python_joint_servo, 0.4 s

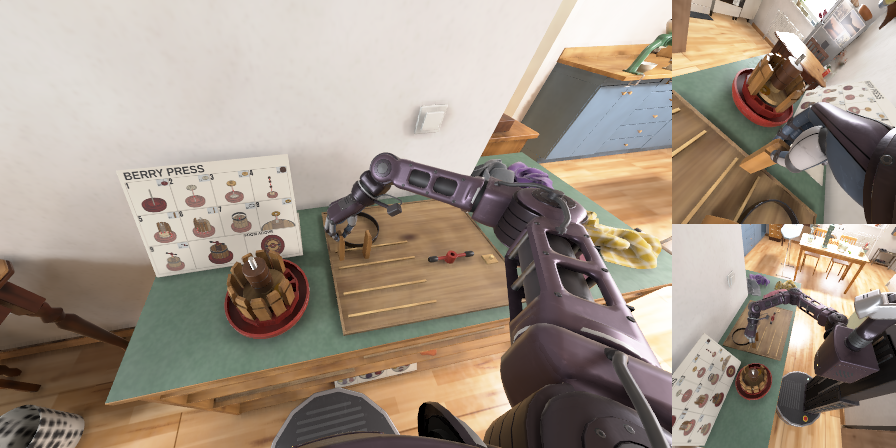R joints 80 46 -86 90 116 -62 -59, 490 -97 939, 0 6 -100, -7 100 6, 5, tips 13 30 104, 20 48 105, 6 48 104, -8 36 47, -18 35 43. Torso joints 661. Base. Camera 129 -18 1381, 67 -13 -74, -19 -98 0
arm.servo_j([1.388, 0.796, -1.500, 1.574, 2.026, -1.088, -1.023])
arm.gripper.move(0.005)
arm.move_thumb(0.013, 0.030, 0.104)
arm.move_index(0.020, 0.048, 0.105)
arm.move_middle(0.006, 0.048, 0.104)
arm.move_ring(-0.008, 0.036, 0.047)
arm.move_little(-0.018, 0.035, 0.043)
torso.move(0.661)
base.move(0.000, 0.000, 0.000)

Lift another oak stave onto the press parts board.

arm.servo_j([1.341, 0.788, -1.486, 1.481, 2.043, -1.113, -1.130])
arm.gripper.move(0.000)
arm.move_thumb(0.014, 0.043, 0.099)
arm.move_index(0.018, 0.041, 0.103)
arm.move_middle(0.005, 0.042, 0.102)
